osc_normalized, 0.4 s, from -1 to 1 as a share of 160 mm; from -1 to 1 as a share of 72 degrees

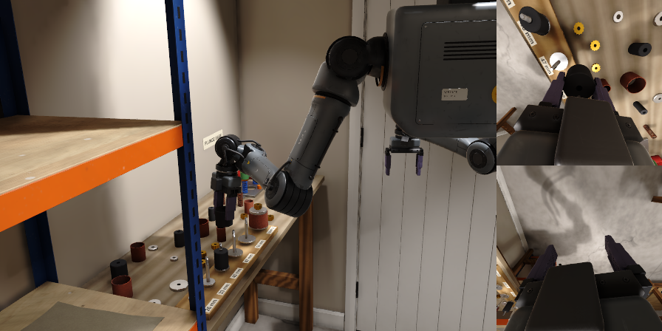R 535 8 181, 0 0 -100, 0 -100 0, 94. L 211 598 142, -10 10 -99, 71 70 0, 53. Base. Camera -1079 329 668, 95 14 -27, 13 -99 -4

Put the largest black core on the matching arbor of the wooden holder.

[0.000, 0.000, 0.000, 0.000, 0.000, 0.000, -1.00, 0.284, -0.327, 0.097, 0.001, -0.002, -0.372, 0.04, 0.000, 0.000, 0.000]
